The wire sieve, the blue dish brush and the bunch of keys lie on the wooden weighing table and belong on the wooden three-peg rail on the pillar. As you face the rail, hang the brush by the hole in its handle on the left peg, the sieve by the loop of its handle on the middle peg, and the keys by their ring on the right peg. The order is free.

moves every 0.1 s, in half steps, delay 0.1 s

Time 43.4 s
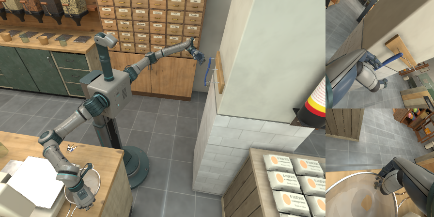C543 R417732336487596523564526428002t515537622i521556621m504553623r487560619l472559608e348701401 L575664566479508402404477518041t515481622i521425623m504425623r487424620l473422607e479682608

Rt500501500r500496500l500496499
Ri500498499r500496500
Rt501507498i500499500m500496499r500491500l500494499
Rt502518492i500494498m500494497
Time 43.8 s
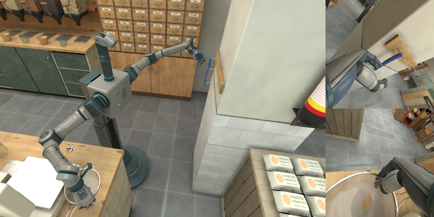C543 R417732336487596523564526428000t515538623i521554621m504553624r487555619l472554607e348701401 L575664566479508402404477518041t515481622i521425623m504425623r487424620l473422607e479682608

Rt504528486i499488496m500491495
Rt504529484i499486494m501489494r501496498
Rt504527485i499485493m501489494r501495498
Rt503524488i499486495m501490495r501497499
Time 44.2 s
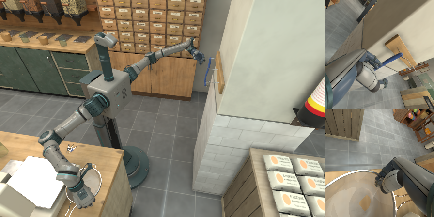C543 R417732336487596523564526428000t515542621i521554621m505552623r487549619l472550606e348701401 L575663566479508402404477518041t515481622i521425623m504425623r487424620l473422607e479682608

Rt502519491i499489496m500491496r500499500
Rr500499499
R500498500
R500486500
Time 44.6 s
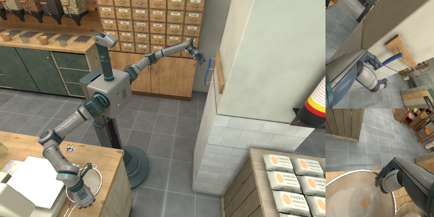C543 R417732336487596523564526428000t515541622i521553621m503552623r487549619l472550606e348701401 L575663566479508402404477518041t515481622i521425623m504425623r487424620l473422607e479682608

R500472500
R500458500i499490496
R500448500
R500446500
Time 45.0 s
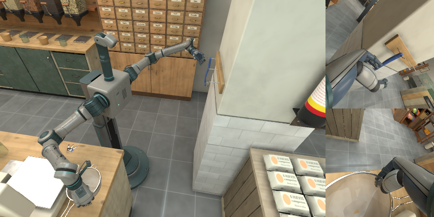C543 R417724336487596523564526428000t515541622i521552620m503552624r487548618l472550606e349699400 L575663566479508402404477518041t515481622i521425623m504425623r487424620l473422607e479682608

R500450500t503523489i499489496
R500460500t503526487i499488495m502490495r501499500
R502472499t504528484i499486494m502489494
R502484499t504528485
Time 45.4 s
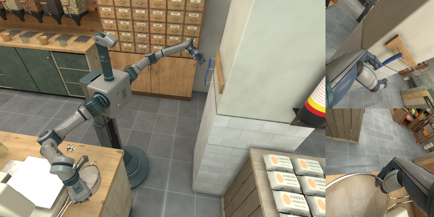C543 R417716336487596523564526428000t515541622i522553621m505552624r488548618l472550606e350697398 L575663566479508402404477518041t515481622i521425623m504425623r487424620l473422607e479682608

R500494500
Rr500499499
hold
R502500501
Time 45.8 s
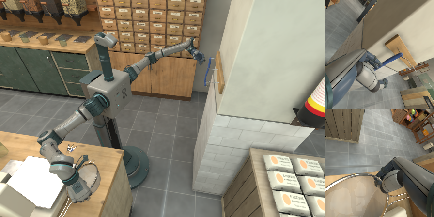C543 R417715336487596523564526428000t517541622i526551620m508552624r488548618l472550606e350696398 L575663566479508402404477518041t515481622i521425623m504425623r487424620l473422607e479682608

R511496509501496502500
R524492520499494502500
R538486531495490504500
R548484538495488504500
